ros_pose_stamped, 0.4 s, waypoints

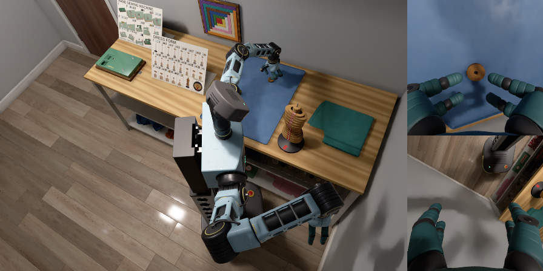R 333 -340 492, 0 0 -100, 0 100 0, 112, tips 19 -66 131, 19 66 131, -19 66 131, -19 -66 131. L 325 675 42, 0 0 -100, -50 86 0, 35, tips 19 26 110, 19 -26 110, -19 -26 111, -19 26 110. Base. Camera 140 -591 1504, -14 51 -85, 99 1 -16
right_pose: {position: {x: 0.3326, y: -0.3402, z: 0.4916}, orientation: {x: 0.001, y: -1.000, z: 0.000, w: 0.001}}
right_gripper: {position: 0.1117}
right_thumb: {thumb_x: 0.0186, thumb_y: -0.0659, thumb_z: 0.1312}
right_index: {index_x: 0.0186, index_y: 0.0657, index_z: 0.1312}
right_middle: {middle_x: -0.0186, middle_y: 0.0657, middle_z: 0.1312}
right_ring: {ring_x: -0.0186, ring_y: -0.0657, ring_z: 0.1312}
left_pose: {position: {x: 0.3250, y: 0.6749, z: 0.0423}, orientation: {x: -0.260, y: 0.966, z: 0.000, w: 0.002}}
left_gripper: {position: 0.0350}
left_thumb: {thumb_x: 0.0187, thumb_y: 0.0257, thumb_z: 0.1099}
left_index: {index_x: 0.0186, index_y: -0.0256, index_z: 0.1102}
left_middle: {middle_x: -0.0186, middle_y: -0.0259, middle_z: 0.1106}
left_ring: {ring_x: -0.0186, ring_y: 0.0256, ring_z: 0.1098}
base: {forward: 0.0000, left: 0.0000, turn_left: 0.000}

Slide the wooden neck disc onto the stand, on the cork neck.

right_pose: {position: {x: 0.3324, y: -0.3402, z: 0.4916}, orientation: {x: 0.001, y: -1.000, z: 0.000, w: 0.001}}
left_pose: {position: {x: 0.3214, y: 0.6748, z: -0.0026}, orientation: {x: -0.260, y: 0.966, z: -0.002, w: -0.003}}
left_gripper: {position: 0.0351}
left_thumb: {thumb_x: 0.0187, thumb_y: 0.0267, thumb_z: 0.1100}
left_index: {index_x: 0.0186, index_y: -0.0256, index_z: 0.1101}
left_middle: {middle_x: -0.0186, middle_y: -0.0259, middle_z: 0.1105}
left_ring: {ring_x: -0.0186, ring_y: 0.0262, ring_z: 0.1098}
base: {forward: 0.0000, left: -0.0001, turn_left: 0.000}
